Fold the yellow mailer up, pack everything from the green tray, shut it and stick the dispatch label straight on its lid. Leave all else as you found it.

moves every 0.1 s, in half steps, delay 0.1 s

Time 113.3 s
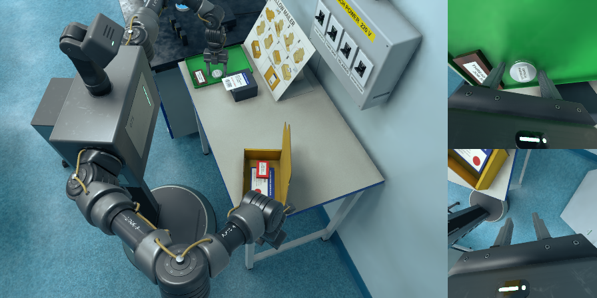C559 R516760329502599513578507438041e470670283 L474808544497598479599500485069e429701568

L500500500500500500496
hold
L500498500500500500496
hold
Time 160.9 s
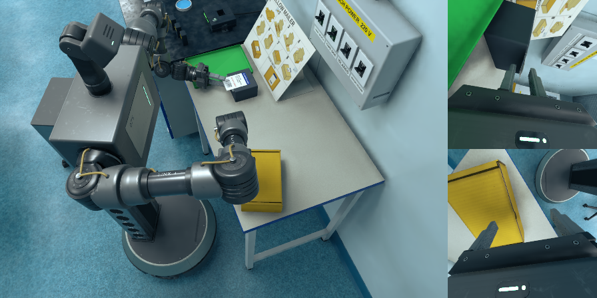C559 R495779396500600500400500505110e497681342 L485791517596507471507400499028e412732562

hold
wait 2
L500498503
hold
hold
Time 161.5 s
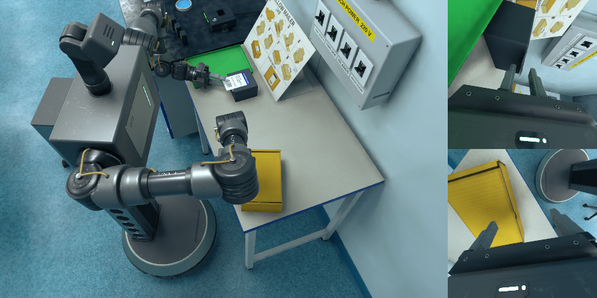C559 R495779395500600500400500505110e497681342 L485791517596507471507400499028e412731562

hold
R522498488506496500460 L499500499500500500472
R545498478513490502460
R565498467518486502460 L500500497
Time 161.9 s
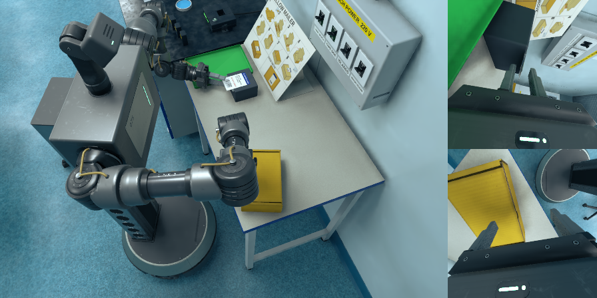C559 R497779394500600502400500503110e497682340 L484791517596507471507400499028e412731562

R574498462521484502500 L502496496
R577496462523484501460 L501484499
R577496462523484501460 L500470497503500500500e495474510
R575496464523486501460 L502456496e494462514
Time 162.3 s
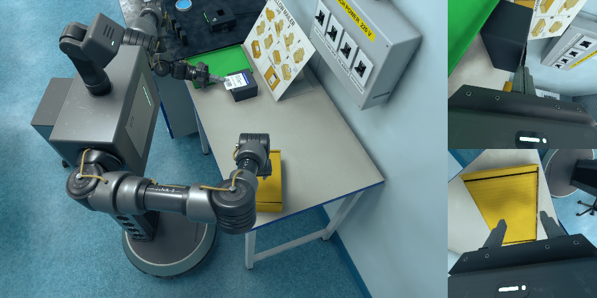C559 R514778386497598519400499490063e494685321 L485788517596507472507400498000e412729563

R575496464521486502460 L502450490e499460514
R568494467520486501460 L510460472500504500500e505474509
R556496473517488501466 L521476448500506500500
R533498483510492499500 L532490422500508500500
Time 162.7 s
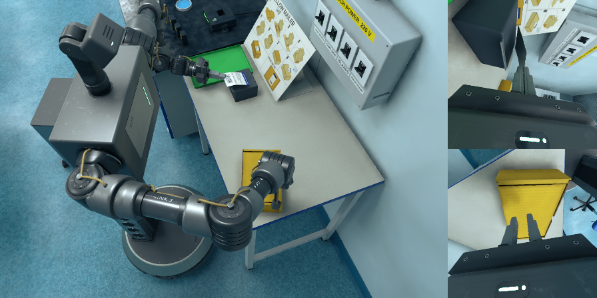C559 R527777380494595531402500482013e493686316 L486781513595508470507400497000e412724565

R513500493 L540496401500508500500
R501500501500500500500 L541498391501510501500
L543498390501510501500
L544498389501512501500
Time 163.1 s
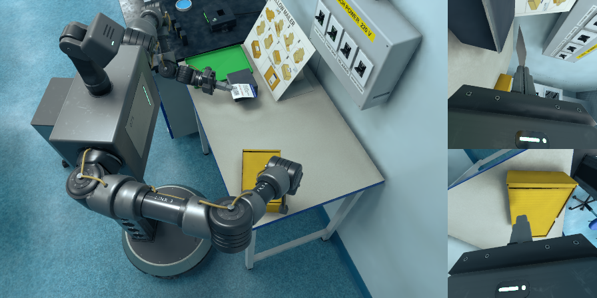C559 R530777379493594533402500480000e493687315 L495780490593508464507400496000e413736560

L544498389500512503500
L543498387500512503500
L539498388501510501500e535578446
L532500387501510501500e539578439
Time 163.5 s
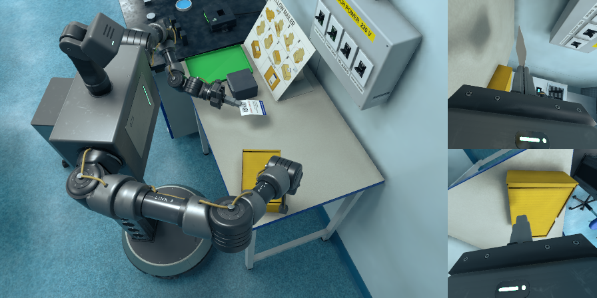C559 R530777379493594533402500480000e493687315 L503779470590509458508400496000e416748553

L526500384501512501500
L520500383500512503500
L513498382500512503500
L504498380501512501500
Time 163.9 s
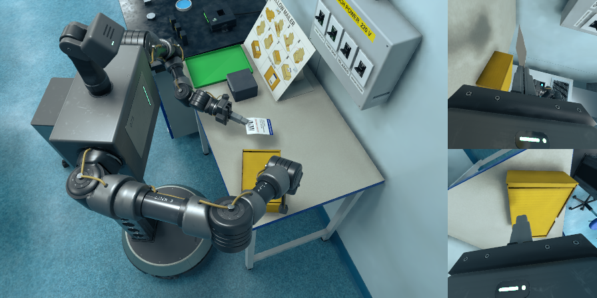C559 R530777379493594533402500480000e493687315 L508779447587510452509401495000e423764540

L501498380501512501500
L499498381501512501500e531554409
L497498381501512501500e532548408
L496498384500510503500e528542406
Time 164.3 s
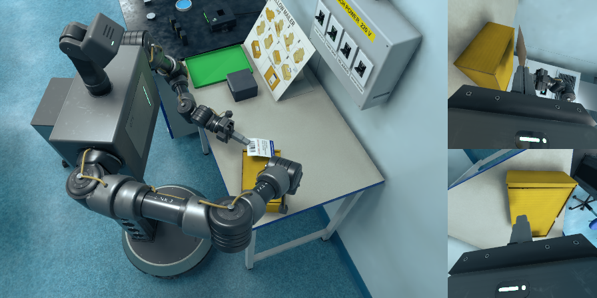C559 R530777379493594533402500480000e493687315 L508779422583511445509401493000e429777521

L498500385500510503500e527534405
L497498397500510500500
R499500499 L496498416500508500500
L498498453
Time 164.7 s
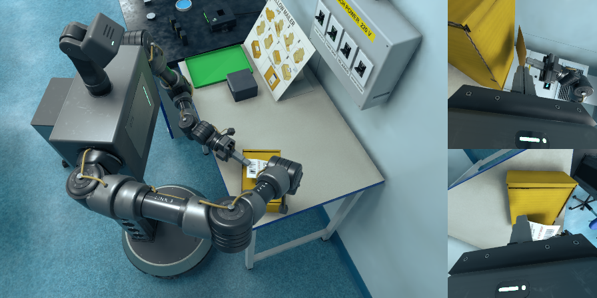C559 R530777378493594533402500480000e493687315 L508778400579512440509401492000e434784502

L498500483501502501500
hold
L500500503
hold
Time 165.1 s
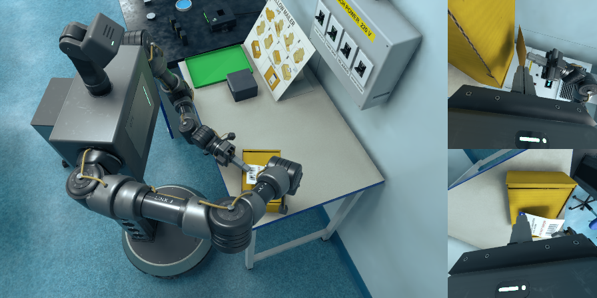C559 R530777378493594533402500480000e493687315 L507778396578513439510401492000e435786497

hold
L501514501497500497500
R500500506 L501528501495500494500
R497506527 L500534503495500494500
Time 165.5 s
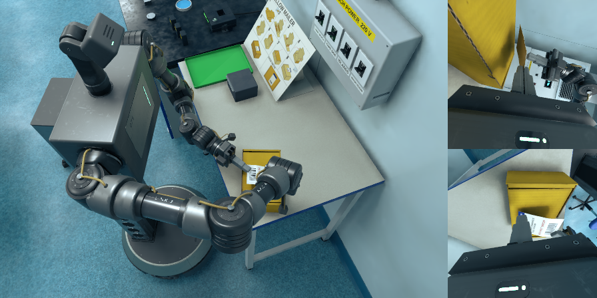C559 R530777378493594533402500480000e493687315 L508780396578511439508401493000e435786497

R495516548 L499526501495500494500
R496524558 L500522500496500496500
R496530555e512520546 L500518500497500497500
R497538538e510522534 L500512500
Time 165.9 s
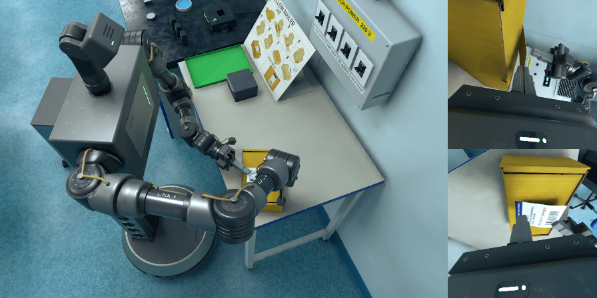C559 R529781388493594533402500480000e495690321 L508786396579506438505400496000e433786498

R498544515
R500536503503500500500
R499528499
R499522499
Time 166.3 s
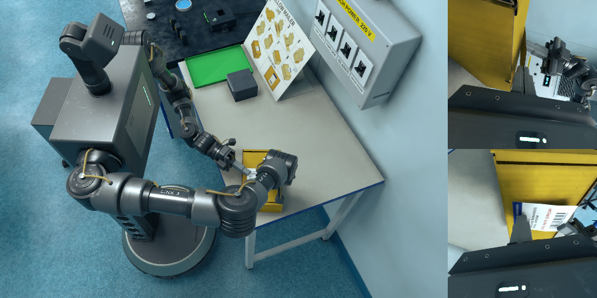C559 R529789391493594534402500480000e496696325 L508787396579506438504400497000e432786498

R500520500 L500500500
R500518500
hold
hold
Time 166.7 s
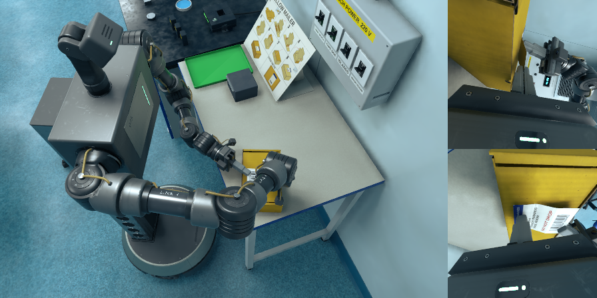C559 R529790391493594534402500479000e496697325 L508787396579506439504400496000e433786498

L500496500499500499512
L500492500
L500492500
L499496501
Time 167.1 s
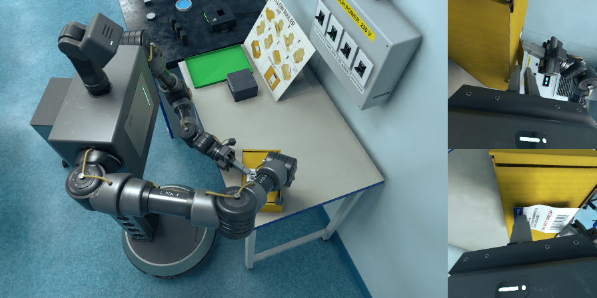C559 R529790391493594534402500479000e496697325 L507786396579505439504400497012e432786498

L490500509
L478500520
L473498530
R500514500 L476496539501500501500
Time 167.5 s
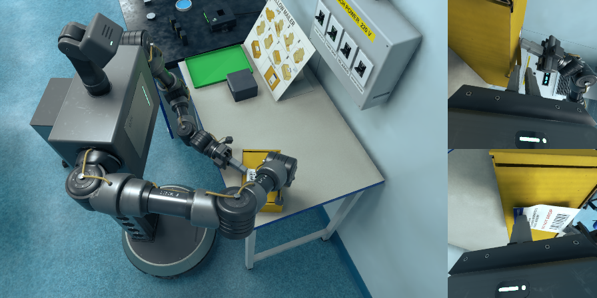C559 R529790391493594534402501479000e496697325 L504785399579505438504400497012e430786500

R500500500 L479492554501500504500
R497484500 L480488570503500506500
R487476501 L481486571504500504500e493468575
R472478502 L482486560504500504500e496470564
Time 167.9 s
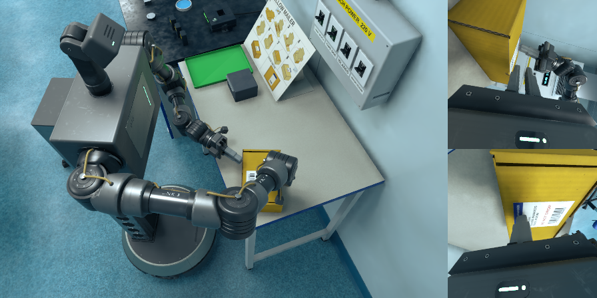C559 R529788391493594534402500480000e496696325 L500784411579508439507400495012e426783511

R457490501 L489490535
R453502499
R467514500 L501500499
R486524499
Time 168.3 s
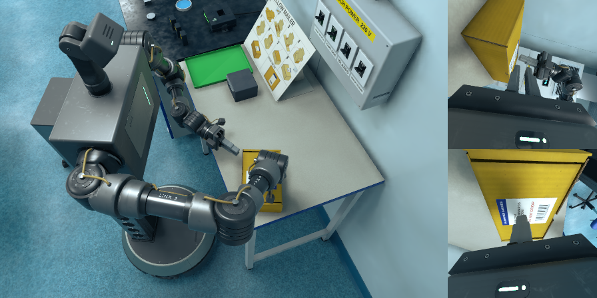C559 R520787391493594534402500480000e495695321 L497782417578510439508401494012e425779519

R496528501
R497528503
R499518501 L499500501
R499516501e504502507
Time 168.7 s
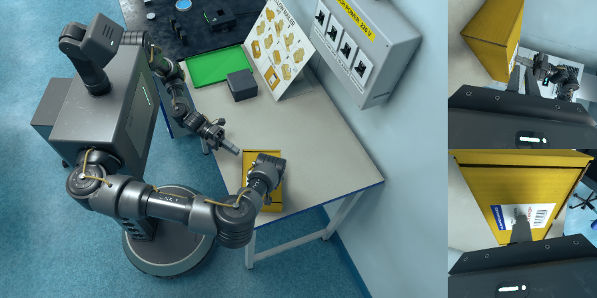C559 R519790391494594534402501480000e495698320 L497782417578510439508401494012e425779519

R499500501
R496484501
R486476502
R472478502
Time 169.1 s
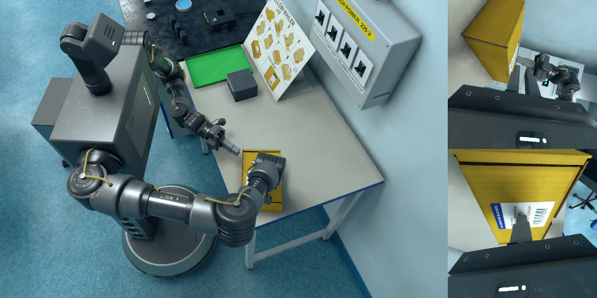C559 R519788392493594534402500480000e495696320 L498782417578510439508401494012e425779519

R456492500
R453502499
R467514500
R486522502
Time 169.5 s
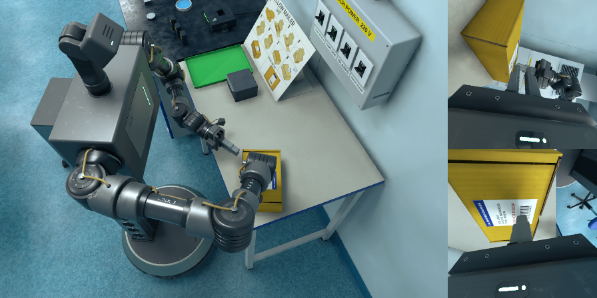C559 R511787392493594534402500480000e494695317 L497782417578510439508401494012e425779519

R496528501
R499528501
R500518500
R500514500
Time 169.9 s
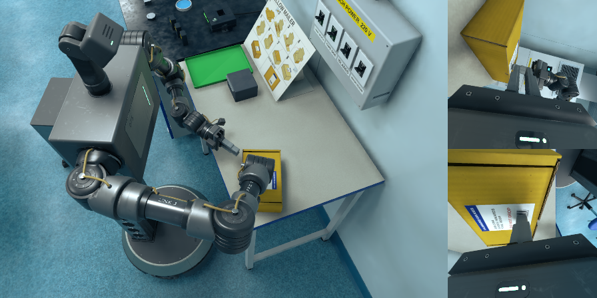C559 R510790392494594534402501480000e494698317 L497782417578510439508401494012e425778519

R500492500
R500468500
R500464500
hold
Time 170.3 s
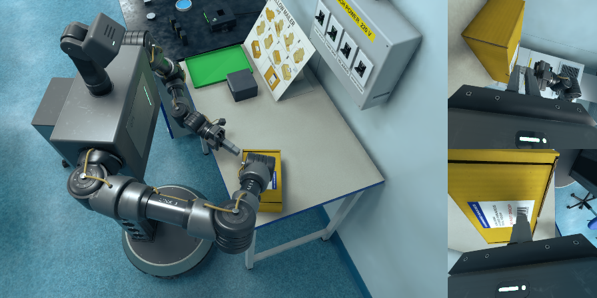C559 R510787392493594534402500480000e494696316 L498782417578510439508401494012e425779519

R497496500
hold
hold
hold
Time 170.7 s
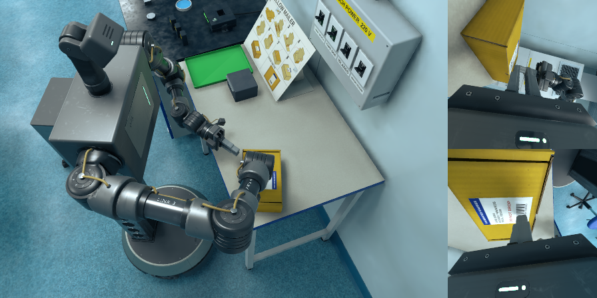C559 R510785392493594534402500480000e494695316 L498782417578510439508401494012e425779519

R499474487499500499540e496472490 L511492515501500501540
R498448472499500499540 L523480531503500503540
R499430455500500500540 L535470547504500504540
R497430443501500501540 L540466555507502507540
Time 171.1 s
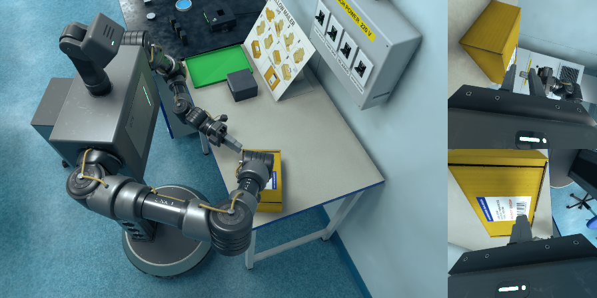C559 R510779389494594534402501480006e493690314 L501779421578512439510401493034e427777522

R496436425500500500540 L546462559507500507529
R495448409500500500540 L546462559507500507500
R494458399499498501528e452464424 L544462560504500507500
R494464399e449468427 L544462560504500507500
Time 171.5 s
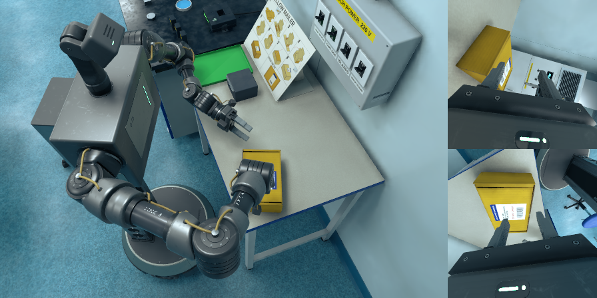C559 R509766372494594534402501480064e485681300 L510772433577519439515402488070e437766535

R495470409e452474436 L540468553505500506500
R494478429e460484450 L531476540504500504500
R497486459 L516486523503500503500
R499496484 L505494509
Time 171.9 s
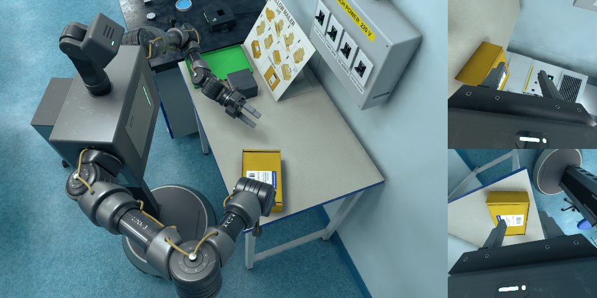C559 R508760355493594534402500479070e475676286 L518766443577524440519403485070e444750546

R501500499500500500500
hold
hold
hold
hold
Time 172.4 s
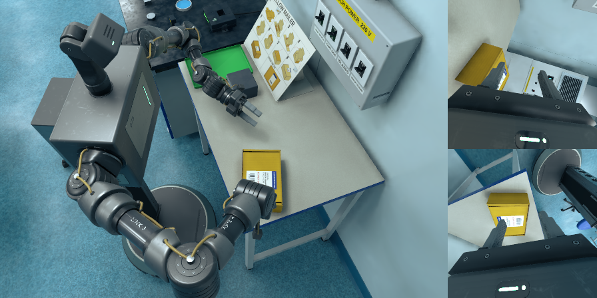C559 R508761355493594534402500479070e474676286 L518766443576524440519403485070e445750547

hold
R499498501
hold
hold
hold
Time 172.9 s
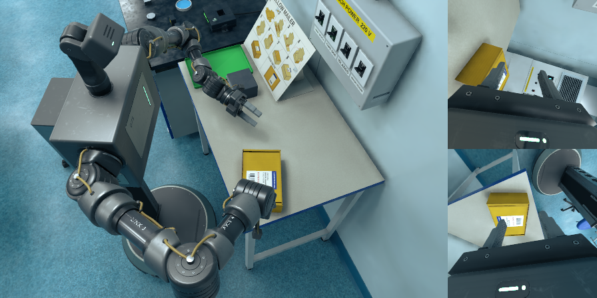C559 R508760355493594534402500479070e474676286 L518766443576524440519403485070e445750546

hold
hold
hold
hold
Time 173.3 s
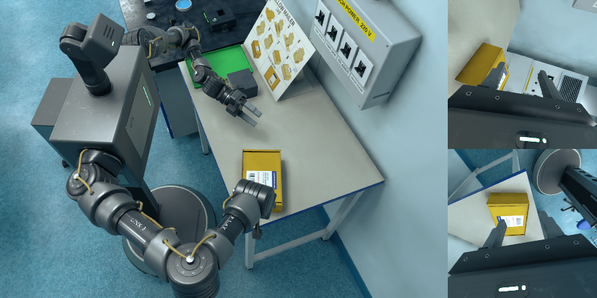C559 R508760355493594534402500479070e474676286 L518766443576524440519403485070e445750546

hold
hold
hold
hold
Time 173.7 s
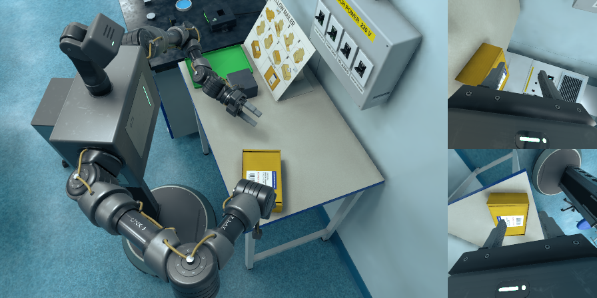C559 R508760355493594534402500479070e474676286 L518766443576524440519403485070e445750546

done
